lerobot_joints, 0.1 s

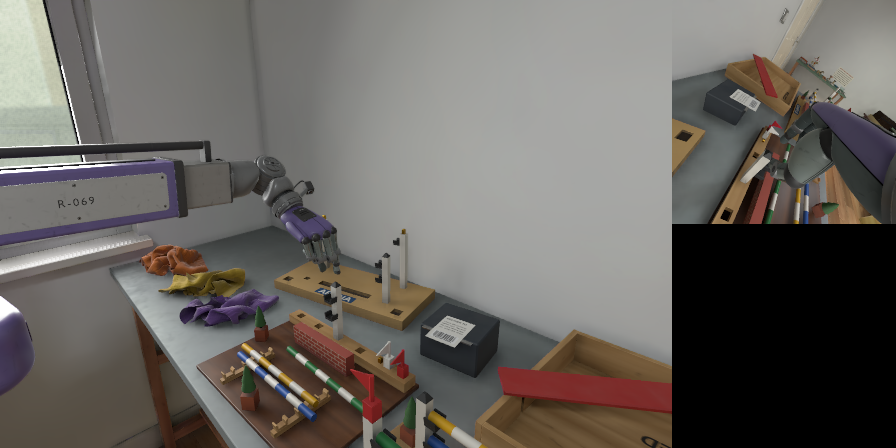R joints 9 86 72 -48 -84 100, 601 -238 191, 8 -20 -98, -22 -96 17, 12, tips 15 26 122, 15 70 123, 6 36 87, -8 31 78, -18 32 70. Torso joints 706. Base. Camera 26 -688 512, 76 57 -30, 59 -81 -4
{"j1.pos": 9.3, "j2.pos": 85.9, "j3.pos": 72.4, "j4.pos": -47.6, "j5.pos": -84.2, "j6.pos": 99.7, "grip.pos": 13, "thumb_x.pos": 14.7, "thumb_y.pos": 25.6, "thumb_z.pos": 122.1, "index_x.pos": 15.0, "index_y.pos": 69.5, "index_z.pos": 123.0, "middle_x.pos": 6.2, "middle_y.pos": 36.3, "middle_z.pos": 86.9, "ring_x.pos": -8.4, "ring_y.pos": 31.0, "ring_z.pos": 78.0, "little_x.pos": -18.2, "little_y.pos": 32.1, "little_z.pos": 70.3, "t1.pos": 706.2, "forward.pos": 0.0, "left.pos": 0.0, "turn_left.pos": 0.0}

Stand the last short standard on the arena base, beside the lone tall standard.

{"j1.pos": 9.5, "j2.pos": 84.8, "j3.pos": 74.0, "j4.pos": -47.7, "j5.pos": -83.3, "j6.pos": 100.3, "grip.pos": 13, "thumb_x.pos": 14.9, "thumb_y.pos": 26.2, "thumb_z.pos": 121.4, "index_x.pos": 14.9, "index_y.pos": 69.4, "index_z.pos": 123.0, "middle_x.pos": 6.2, "middle_y.pos": 36.3, "middle_z.pos": 87.0, "ring_x.pos": -8.5, "ring_y.pos": 30.7, "ring_z.pos": 76.8, "little_x.pos": -17.9, "little_y.pos": 32.2, "little_z.pos": 70.8, "t1.pos": 706.1, "forward.pos": 0.0, "left.pos": 0.1, "turn_left.pos": 0.0}
